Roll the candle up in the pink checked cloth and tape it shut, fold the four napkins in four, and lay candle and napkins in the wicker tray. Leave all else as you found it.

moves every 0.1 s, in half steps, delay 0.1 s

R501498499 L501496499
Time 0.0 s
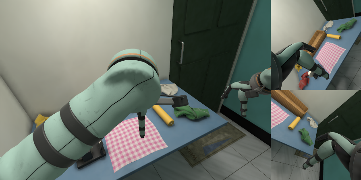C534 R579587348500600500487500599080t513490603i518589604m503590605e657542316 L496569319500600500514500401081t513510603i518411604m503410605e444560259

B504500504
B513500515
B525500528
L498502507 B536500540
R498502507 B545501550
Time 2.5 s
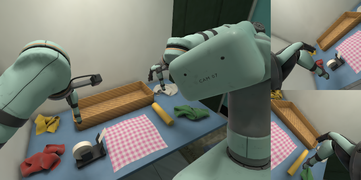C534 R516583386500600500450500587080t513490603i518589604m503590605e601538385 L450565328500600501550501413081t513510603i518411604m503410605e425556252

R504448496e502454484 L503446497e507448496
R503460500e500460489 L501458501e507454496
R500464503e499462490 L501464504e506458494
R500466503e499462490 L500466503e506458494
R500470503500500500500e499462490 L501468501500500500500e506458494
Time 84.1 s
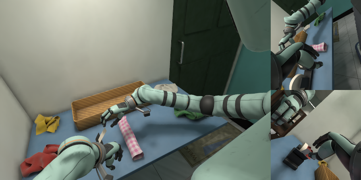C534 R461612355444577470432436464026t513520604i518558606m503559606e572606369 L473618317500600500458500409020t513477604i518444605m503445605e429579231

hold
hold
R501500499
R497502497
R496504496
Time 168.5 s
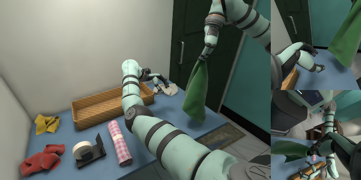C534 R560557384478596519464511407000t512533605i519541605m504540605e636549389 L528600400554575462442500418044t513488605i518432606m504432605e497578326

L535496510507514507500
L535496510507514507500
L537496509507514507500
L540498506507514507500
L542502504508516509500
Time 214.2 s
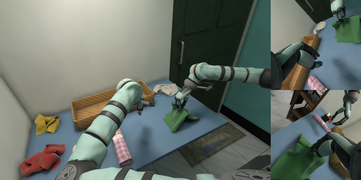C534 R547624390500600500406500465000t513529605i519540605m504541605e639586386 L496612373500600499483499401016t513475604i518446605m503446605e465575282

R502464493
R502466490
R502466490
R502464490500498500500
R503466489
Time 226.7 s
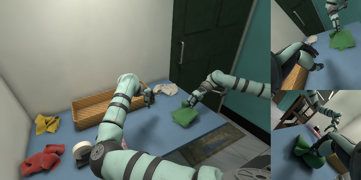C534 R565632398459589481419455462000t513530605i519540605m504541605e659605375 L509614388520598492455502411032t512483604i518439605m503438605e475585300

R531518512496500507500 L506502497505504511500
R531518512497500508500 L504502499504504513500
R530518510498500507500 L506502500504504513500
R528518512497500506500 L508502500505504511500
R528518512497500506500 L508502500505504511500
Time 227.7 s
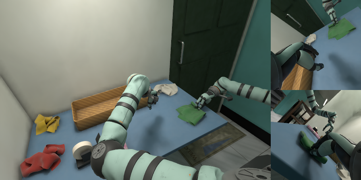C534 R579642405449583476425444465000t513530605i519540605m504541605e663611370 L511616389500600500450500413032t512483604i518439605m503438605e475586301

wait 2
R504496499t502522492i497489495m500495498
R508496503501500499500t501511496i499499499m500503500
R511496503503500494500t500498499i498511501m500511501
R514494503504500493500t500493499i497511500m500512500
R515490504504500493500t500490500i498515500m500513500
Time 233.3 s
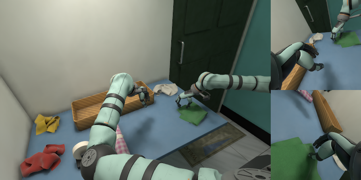C534 R557639407500600500406500534026t513520604i517559605m503559605e651595382 L504609385533594491474500403032t512483604i518439605m503438605e472583296

R500516497
R501516499
R501512499
R501506499
R501502499
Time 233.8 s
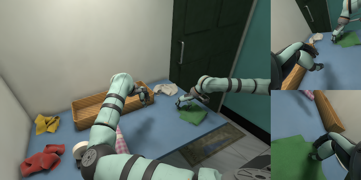C534 R557643407500600500406500534026t513520604i517559605m503559605e650597381 L504609385533594491474500403032t512483604i518439605m503438605e472583296

hold
hold
Rt500502500i501498500m500498500
Rt500504500i500496500m500496500
Ri500496500
Ri500496500m500496500
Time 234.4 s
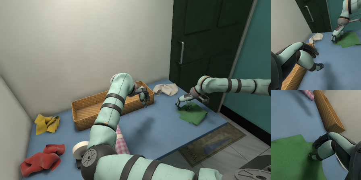C534 R557644407500600500406500534023t512521604i518557605m503556605e650598381 L504609385533594491474500403032t512483604i518439605m503438605e472583296

Rt501504500i500495500m500496500
Rm500496500
Rt501504500i500495500m500496500
Rt500504500i500495500m500496500
Rt500505500i500495500m500496500
Rt500505500i500494500m500495500
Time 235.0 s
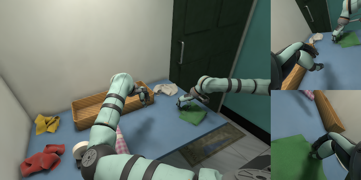C534 R557644407500600500406500534014t512524604i518551606m503550605e650598381 L504609385533594491474500403032t512483604i518439605m503438605e472583296

Rt500505500i500493500m500495500
Rt500506500i500493499m500495500
Rt500506500i500491498m500495500
Rt500506500m500495500
Rt500507499m500495500
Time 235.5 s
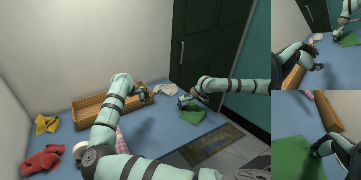C534 R557643407500600500406500534001t512529605i518543606m503544605e650598381 L504609385533594491474500403032t512483604i518439605m503438605e472583296

Rt500508499m500495500
Rt500508499
Rm500499499
Rt501512496i499493497m501497498
Rt502519492i498488494m501494497
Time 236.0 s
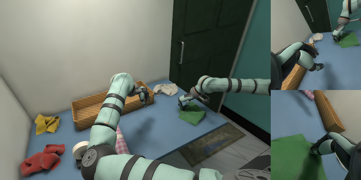C534 R557643406500600500406500534000t512533606i518540605m503538606e650597381 L504609385533594491474500403032t512483604i518439605m503438605e472583296

Rt503524489i497485492m501493496
Ri497486493
hold
Rt504520491
hold
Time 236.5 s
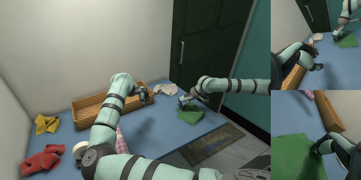C534 R557644407500600500406500534000t511538604i519538604m504537605e650598381 L504609385533594491474500403032t512483604i518439605m503438605e472583296

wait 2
R503488497 L501498499499498499500t500503500i500497500m500497500
R503474497 L501496499499496496500t500506500i500494500m500494500
R503458497500498500500 L501494496499496493500
R504446493500494500500 L502496493497494491500
R504440493500494500500 L503496492499492490500
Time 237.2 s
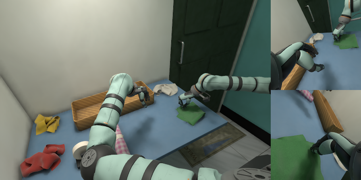C534 R557639406500600500406500533000t511538604i519538604m504537605e651595382 L504609385536593491476500403040t512487604i518434605m503434605e472583295

R504436493500494500500 L503494492499490490500
R504436493500494500500t501498500i499504501m500504500 L502494493499490490500
R504436493499494501500 L503496494499492490500
R506436492499492501500 L503496494497492489500
R504438490501492501500t502509497i499493497m500499499 L503494492497492489500
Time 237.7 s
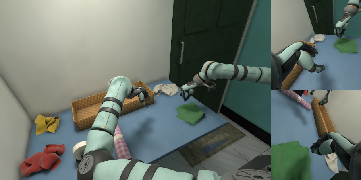C534 R558622405500600500404500528000t512536604i518542605m504540604e653586385 L505608384546589493485500401043t512488604i518433605m503433605e471584292

R504438490500492503500t501504499i500496499m499500500 L503494492499490490500
R506436489500492503500i500497499 L503494492500490489500
R506438489500490503500t500503499 L503496492500492489500
R506438489500490503500t500502499i499498499 L503494492499492490500
R507436490500490503500t500501499m500501501 L503494492499492490500
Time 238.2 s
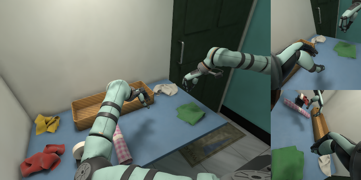C534 R559605402497600501402497520000t512536604i518541605m503540604e654577388 L505607382555583496493500400043t512489604i518433605m503433605e470585289

R507438490500490503500i500501500 L503496492500492489500
R506438489500490503500t501503499i501500500 L504496490500490489500
R506436489500490503500 L504494490500490489500
R504438490500490503500 L506492492502492490500
R503438489500490503500t501502499i500501500 L506494492500492492500
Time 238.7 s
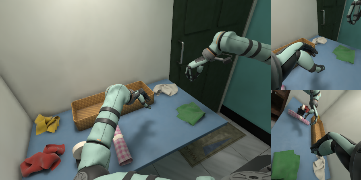C534 R561588400494600501401494510000t511535604i519540605m503541605e655568389 L506606380564577501502500400043t512489604i518433605m503433605e469586284

R503436489499490501500 L507494493500492489500
R503438489499490501500m501499499 L509494492500492489500
R500438489501490501500 L509494492502492490500
R500438489501490501500t501503499 L510492490502490490500
R500440489500490503500t500504499 L510494490502490490500
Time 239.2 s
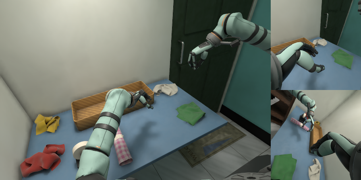C534 R561571397493600500400493500000t511535604i518540605m503541605e653559389 L508605379571570507510500401043t512489604i518433605m503433605e468588280

R500444489499490501500 L510494493502492490500
R502454490500492500500 L509496494502496493500
R502468493501494501500 L506496494500496494500
R501482496t500503499
R501492496500498500500
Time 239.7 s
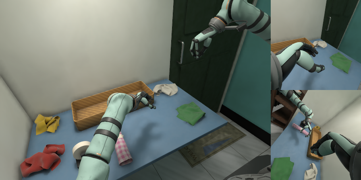C534 R560558395491600500401491492000t511535604i518540605m504541605e650552389 L510604377575564513517500401043t512489604i518433605m503433605e468589277

hold
R501498499
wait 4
Ri501502501
hold
Rt500502498
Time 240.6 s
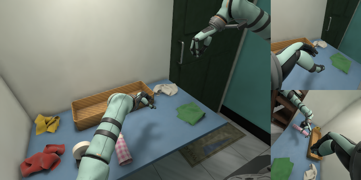C534 R560558395492600499401491491000t511535604i519541605m504541605e649551389 L510604377576564513517500402043t512489604i518433605m503433605e468589276

hold
Rt500502499
R503500500
R501512501500502500500t499495501i501505501m500506501
R500526503500506500500t499483502i501516502m499518502
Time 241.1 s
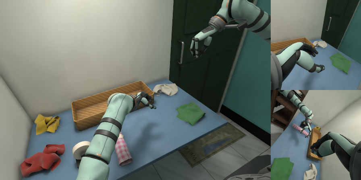C534 R560558395492600499401492491000t512535603i519543606m504541605e649552389 L510604377576564513517500402043t512489604i518433605m503433605e468589276

R500544506500508500500t499475501i500524501m500522502
R501558510500510497500t500478500i500522500m500515499
R501564510500512497500t501487499i499516498m500512498
R498568510500512497500i499507498m500506499
R498570510500512497500t501499500m500505500
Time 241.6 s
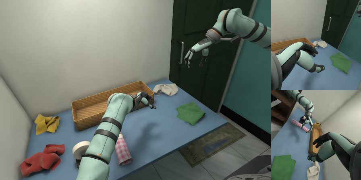C534 R560572397493600500400493500040t511511604i520566607m503562605e652559389 L510604377576564513517500402043t512489604i518433605m503433605e468589277

R500570511501512499500i499500499e504548499
R501570510501512499500e503550497
R501570510500512497500
R500570508500512497500t501501500i499499500
R500570508500512500500
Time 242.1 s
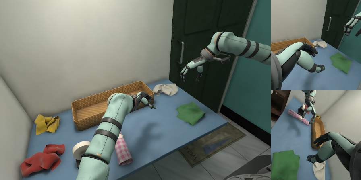C534 R559592401496600501401496511045t512510604i518568605m503567605e654571389 L510604377576564513517500402043t512489604i518433605m503433605e468589277

R498568510500510500500
R500570508500510497500
R500570508500512497500
R501570510500512497500
R501570510501512499500
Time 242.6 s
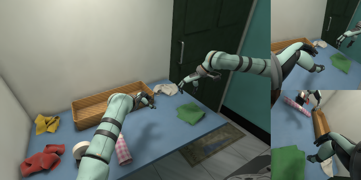C534 R559613404498600500402498522043t513511604i518567605m503567605e654581387 L510604377576564513517500402043t512489604i518433605m503433605e468589277

R500568508501510499500
R500566508500510497500
R498562507499510499500
R500548506500508500500
R501534504503506500500
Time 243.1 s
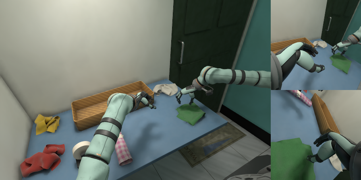C534 R558633407500600499405500532043t513511604i518567605m503567605e652591384 L510604377576564513517500402043t512489604i518433605m503433605e468589277

R503518500
hold
R501496499500500500500
hold
hold
R501500499
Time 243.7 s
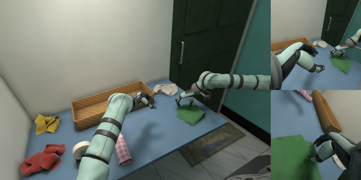C534 R558638407500600500406500534043t513511604i518567605m503567605e652594382 L510604377576564513517500402043t512489604i518433605m503433605e468589277

R501506499
R501512499
R501514499
R503516497
R503516497
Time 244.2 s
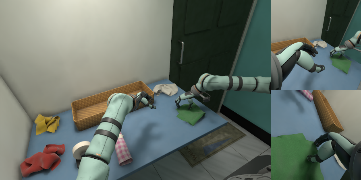C534 R558641407500600500406500534043t513511604i518567605m503567605e651596382 L510604377576564513517500402043t512489604i518433605m503433605e468589277

R501512499
R501508499
hold
Ri500501500
hold
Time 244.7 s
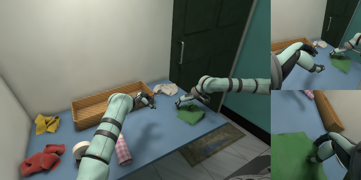C534 R558644407500600501406500534043t512511604i517567605m503567605e651597381 L510604377576564513517500402043t512489604i518433605m503433605e468589277

Rt500501501
Rt500503500i500497500m500498500 L503496500
Rt500505500i500495500m500496500
Rt500505500
Rt500505500i500495500m500496500
Rt500505500i500495500m500496500
Ri500495500m500496500
Rt500505500i500495500m500496500
Ri500495500m500496501
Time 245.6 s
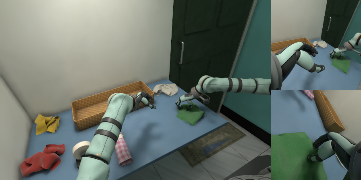C534 R558644407500600500406500534034t512514605i517561605m503561605e651597381 L510604377576564513517500402043t512489604i518433605m503433605e468589277

Rt500505500i500494500m500496501
Rt501506500i500494500m500496500
Ri500494500m500495500
Rt501506500i500494500m500495500
Rt500507500i500493500m500495500
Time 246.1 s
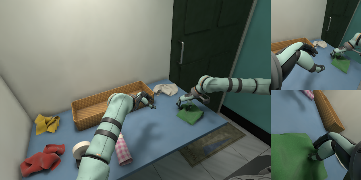C534 R558644407500600500406500534024t512518605i517554606m504555605e651597381 L510604377576564513517500402043t512489604i518433605m503433605e468589277

Rt500507500i500493500m500495500
Rt500507499i500492499m500495500
Rt500508499i500491499m500495500
Rt501508500i500492499m500495500
Rt501507500i500495499m500495500
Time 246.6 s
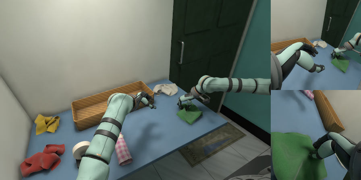C534 R558643407500600500406500534011t512524605i518547606m504548605e651597381 L510604377576564513517500402043t512489604i518433605m503433605e468589277

Rt501502500i500498499m500494500
Rm500494499
Rt501506498i500497499m500498499
Rt501514496i499492497m500497497
Rt502522493i499488495m500495497
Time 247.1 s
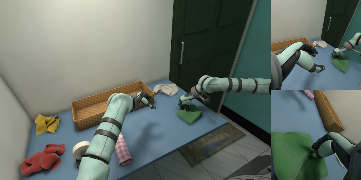C534 R558643407500600500406500534005t512525605i518543606m503543606e651597381 L510604377576564513517500402043t512489604i518433605m503433605e468589277

Rt503525491i498486494m501493497
R501504499t502523491m501494497
hold
Rt502524490m500493496
Rt502524491
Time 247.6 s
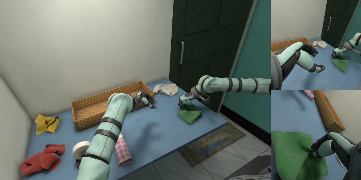C534 R558644407500600500406500534000t513529605i520539605m503543605e651597381 L510604377576564513517500402043t512489604i518433605m503433605e468589277

hold
hold
Ri496488494m501492496
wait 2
Rt502524490
R501502499
R501496499i498487493
R501488499
R500476497
R501468496500498500500
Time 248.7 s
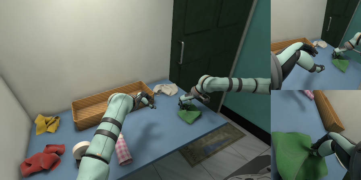C534 R558643407500600500406500534000t512530605i517541605m504542605e651597381 L510604377576564513517500402043t512489604i518433605m503433605e468589277

R504466496
R504468496
R503468497
R501472499500498500500 L501498499
R501478499
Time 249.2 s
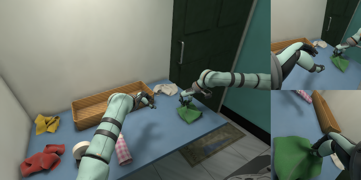C534 R558634407500600500406500533000t512530605i517541605m504542605e652592383 L510604377576564513517500402043t512489604i518433605m503433605e468589277

R503484497
hold
R501496499
hold
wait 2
R501486496499498501500
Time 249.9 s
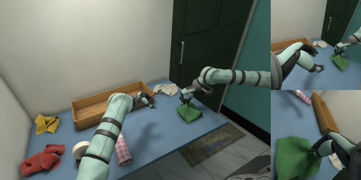C534 R559632407500600500405500533000t512530605i517541605m504542605e652591384 L510604377576564513517500402043t512489604i518433605m503433605e468589277

R503472494500496503500
R503458492501494501500
R503448492501494501500
R503442492500492503500
R504440490499492501500
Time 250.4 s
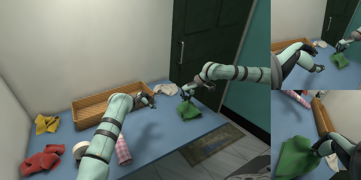C534 R559623405499600501404499529000t512530605i517541605m504542605e654587385 L510604377576564513517500402043t512489604i518433605m503433605e468589277

R504438490500492503500
R503440489501490501500
R503440489501490501500
R503440489499492501500
R503438489499490501500
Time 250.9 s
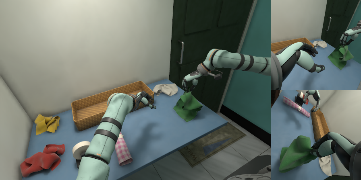C534 R559607403497600501402497521000t512530605i517541605m504542605e655578387 L510604377576564513517500402043t512489604i518433605m503433605e468589277

R504438490500490503500
R504440490500490503500
R503440489500490503500
R503438489500490503500
R503438489500490503500
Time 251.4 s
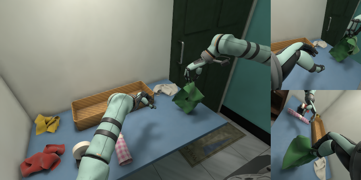C534 R560591400495600501401495511000t512530605i517541605m504542605e654569389 L510604377576564513517500402043t512489604i518433605m503433605e468589277

R502440487499488501500
R503440486500488500500
R504440487501490501500
R504440487500488503500
R502442487500488503500
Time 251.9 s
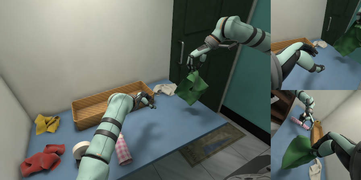C534 R560575397493600500400493501000t512530605i517541605m504542605e653560389 L510604377576564513517500402043t512489604i518433605m503433605e468589277

R503446489500490503500
R503456489499492501500
R503468492500494500500
R501482496
hold
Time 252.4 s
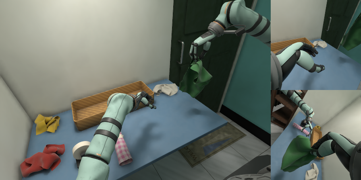C534 R560562395492600499401492492000t512530605i517541605m504542605e651554389 L510604377576564513517500402043t512489604i518433605m503433605e468589277

hold
hold
hold
hold
hold
